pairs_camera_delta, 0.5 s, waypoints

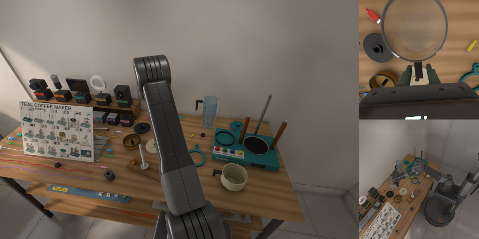R -114 26 1021, 0 77 64, 99 10 -12, 36. Base. Camera 780, 0 -77 -64

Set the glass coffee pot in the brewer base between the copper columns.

position x=+0 y=+16 z=+13 rotation rx=+0.1 ry=+0.0 rz=+0.0 | base forward=+0 left=+0 turn_left=+0.0
